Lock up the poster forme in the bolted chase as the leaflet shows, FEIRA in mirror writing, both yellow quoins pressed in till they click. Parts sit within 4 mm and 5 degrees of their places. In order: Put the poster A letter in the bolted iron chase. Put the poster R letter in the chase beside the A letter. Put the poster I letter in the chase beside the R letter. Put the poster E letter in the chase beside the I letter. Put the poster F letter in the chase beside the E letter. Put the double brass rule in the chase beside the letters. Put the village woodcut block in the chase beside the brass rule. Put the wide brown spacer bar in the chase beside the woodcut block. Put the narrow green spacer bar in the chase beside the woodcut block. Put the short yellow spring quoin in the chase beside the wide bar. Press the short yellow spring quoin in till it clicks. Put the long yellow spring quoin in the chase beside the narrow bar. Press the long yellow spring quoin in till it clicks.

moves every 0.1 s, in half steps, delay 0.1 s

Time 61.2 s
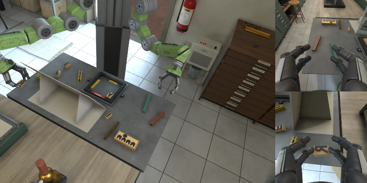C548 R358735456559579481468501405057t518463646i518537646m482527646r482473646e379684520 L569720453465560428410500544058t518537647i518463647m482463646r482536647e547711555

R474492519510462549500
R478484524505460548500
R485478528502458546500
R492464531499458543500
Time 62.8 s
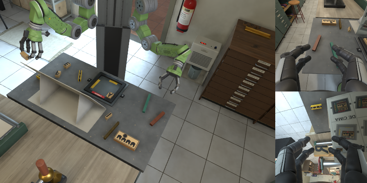C548 R378692468471590466581504442057t518463646i518537646m482527646r482473646e418692537 L569720454465560428410500544058t518537647i518463647m482463646r482536647e547711555

R617502453501454498500
R618524469504450498500
R617540480510446497500
R611554488514444498500
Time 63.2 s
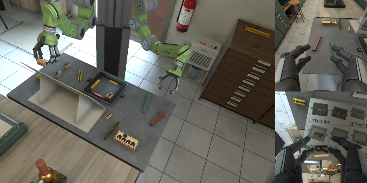C548 R402692457483590460596505472057t518463646i518537646m482527646r482473646e424691534 L569720453465560428410500544058t518537647i518463647m482463646r482536647e547711555

R609562492517442497500
R603568493517442500500
R598568493519442501500
R597564495519442504500
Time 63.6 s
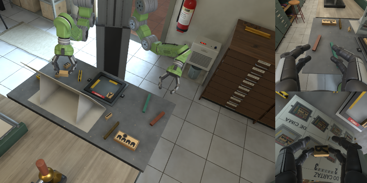C548 R426705455499595467599506513057t518463646i518537646m482527646r482473646e430695534 L569720454465560428410500544058t518537647i518463647m482463646r482536647e547711555

R593560497520444507500
R588558497519444511500
R585556494520444514500
R579552492518446516500
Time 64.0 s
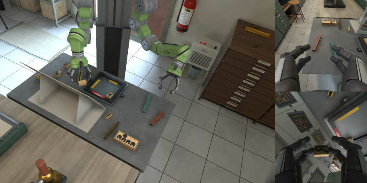C548 R446718454504598483584506553057t518463646i518537646m482527646r482473646e436696530 L569720453465560428410500544058t518537647i518463647m482463646r482536647e547711555

R573546493517446517500
R566540493515448523500
R560534491515450528500
R553528491514452532500
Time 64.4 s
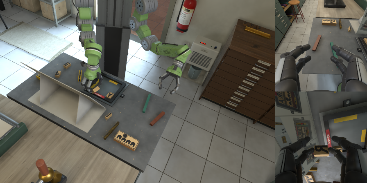C548 R462729452493600497556506583057t518463646i518537646m482527646r482473646e446695523 L569720453465560428410500544058t518537647i518463647m482463646r482536647e547711555

R545522492511454533500
R536514494508454537500
R530508496505456541500
R524500505502460546500
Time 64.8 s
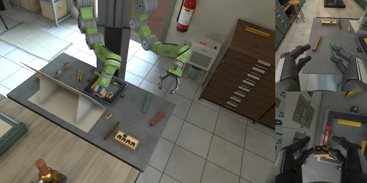C548 R471734450469595501522506597057t518463646i518537646m482527646r482473646e458693517 L569720453465560428410500544058t518537647i518463647m482463646r482536647e547711555

R521496512498464548500
R521492519495466548500
R519488526492468549500
R517486532492472546500
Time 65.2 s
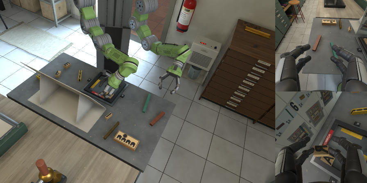C548 R476734451440579489492508599057t518463646i518537646m482527646r482473646e468696520 L569720454465560428410500544058t518537647i518463647m482463646r482536647e547711555

R516486533491476540500
R512486528491482530500
R507490522492488521500
R502494511496494512500
